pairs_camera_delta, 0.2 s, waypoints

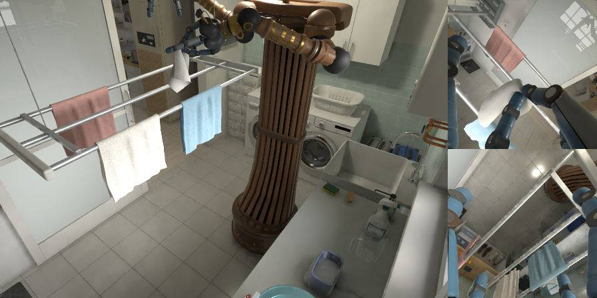R -321 -755 1565, 0 83 56, 79 35 -51, 195, tips 0 -110 179, 109 0 179, 0 109 179, -109 0 179. L -157 -410 1145, -87 17 46, -34 -89 -30, 0, tips 0 12 181, 116 0 177, 1 -6 180, -116 0 177. Camera 2177, 0 -83 -56

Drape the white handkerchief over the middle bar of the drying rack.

R: position x=+0 y=+0 z=+0 rotation rx=-0.1 ry=+0.0 rz=+0.0 | L: position x=-45 y=-19 z=+22 rotation rx=-0.3 ry=-0.4 rz=+0.1 thumb thumb_x=+0 thumb_y=-29 thumb_z=-19 index index_x=+1 index_y=+0 index_z=+0 middle middle_x=-2 middle_y=+37 middle_z=-29 ring ring_x=+0 ring_y=+0 ring_z=-1
